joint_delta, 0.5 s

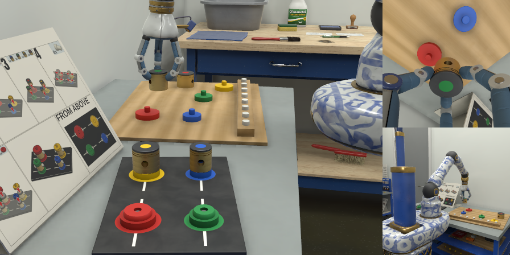R joints 3 39 10 84 -8 53 -98, 607 36 136, 7 1 -100, -29 96 -1, 41, tips 0 -29 146, 25 15 146, -24 14 146. Torso joints 579. Base. Camera 314 1125 399, 18 -92 -34, -98 -19 0

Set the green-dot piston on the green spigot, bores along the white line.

R411463562569472481488485t500513495i484490493m515492493 B500500500
